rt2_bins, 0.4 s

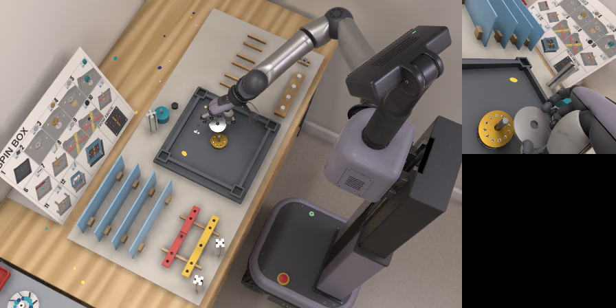R 464 -32 90, -8 17 -98, 90 44 0, 29, tips 13 12 92, 13 68 92, 5 38 52, -8 37 47. Base. Camera 174 701 1608, 13 -40 -91, -90 -43 6

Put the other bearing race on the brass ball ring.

0 122 137 123 130 129 133 211 128 128 128 128 128 128 128 128 128 128 128 128 128 128 128
